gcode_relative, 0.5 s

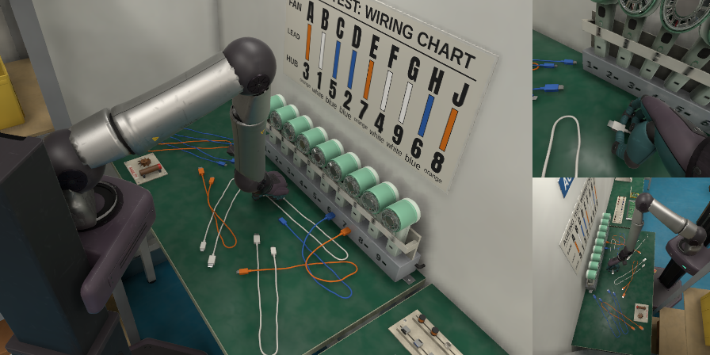R 477 -248 -4, 21 27 -94, 79 -61 0, 4, tips 18 33 106, 19 59 108, 7 44 66, -10 40 59, -21 40 53. Base. Camera -459 -472 901, 73 17 -66, 24 -97 1

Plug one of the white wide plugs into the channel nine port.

G91 G1 X-2.9 Y-2.1 Z29.4 A0.1 B0.1 C-0.7 S0.0
M100 (middle) 0.0 1.0 -3.3
M100 (ring) -0.9 1.6 -2.7
M100 (little) -0.2 0.6 -1.0
